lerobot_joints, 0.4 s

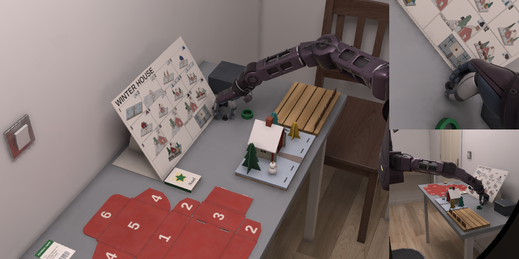R joints 83 56 -117 58 103 -24 3, 592 -429 15, 0 0 -100, 100 -4 0, 25, tips 13 21 105, 20 58 105, 5 58 105, -8 34 55, -18 33 50. Torso joints 638. Base. Camera 346 1135 1242, 17 -76 -63, -98 -18 -5
{"j1.pos": 83.4, "j2.pos": 55.8, "j3.pos": -116.6, "j4.pos": 57.6, "j5.pos": 103.3, "j6.pos": -24.2, "j7.pos": 2.6, "grip.pos": 31, "thumb_x.pos": 12.7, "thumb_y.pos": 20.5, "thumb_z.pos": 104.5, "index_x.pos": 19.9, "index_y.pos": 58.1, "index_z.pos": 105.1, "middle_x.pos": 5.1, "middle_y.pos": 58.2, "middle_z.pos": 105.0, "ring_x.pos": -8.3, "ring_y.pos": 33.9, "ring_z.pos": 55.4, "little_x.pos": -18.1, "little_y.pos": 33.1, "little_z.pos": 49.8, "t1.pos": 637.7, "forward.pos": 0.0, "left.pos": 0.0, "turn_left.pos": 0.0}

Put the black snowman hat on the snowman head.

{"j1.pos": 83.5, "j2.pos": 55.8, "j3.pos": -116.6, "j4.pos": 57.7, "j5.pos": 103.2, "j6.pos": -24.2, "j7.pos": 2.7, "grip.pos": 16, "thumb_x.pos": 12.7, "thumb_y.pos": 27.6, "thumb_z.pos": 104.6, "index_x.pos": 19.9, "index_y.pos": 52.2, "index_z.pos": 105.1, "middle_x.pos": 5.1, "middle_y.pos": 51.3, "middle_z.pos": 105.0, "ring_x.pos": -8.3, "ring_y.pos": 34.0, "ring_z.pos": 55.5, "little_x.pos": -18.2, "little_y.pos": 32.8, "little_z.pos": 49.6, "t1.pos": 637.7, "forward.pos": 0.2, "left.pos": 0.2, "turn_left.pos": 0.0}
